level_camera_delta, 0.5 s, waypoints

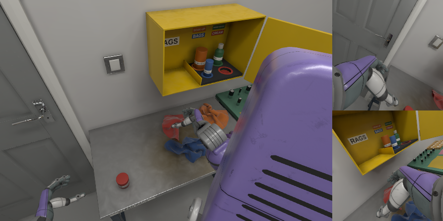R 72 560 518, -68 60 42, 52 0 85, 85, tips 15 -3 124, 21 97 125, 4 97 125, -13 97 122. L -320 652 259, 53 50 69, 79 0 -61, 80, tips 15 1 125, 21 -94 125, 4 -94 125, -13 -95 122. Base. Camera 824, 1 70 71, 100 -2 0

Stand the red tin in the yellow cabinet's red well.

R356601391497478494499t500500500i500500500m500500500r500500500 L500500500500500500501t500500500m500500500r500500500 B500500500
